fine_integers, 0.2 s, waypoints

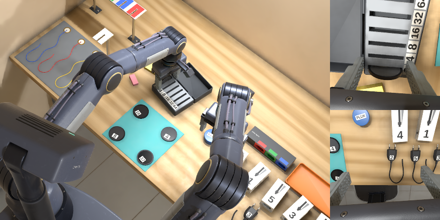R 509 -142 218, 0 0 -100, 0 -100 0, 110. L 672 155 44, 0 0 -100, -97 26 0, 65. Camera -228 -378 1607, 44 26 -86, 60 -80 7
50926,-14186,21827,31414,-1,-25,11000,67162,15503,4443,-19101,24930,-19,6503

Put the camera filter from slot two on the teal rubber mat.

50945,-14182,21822,31412,-1,-14,11000,67153,15475,4263,-19119,24959,43,4912
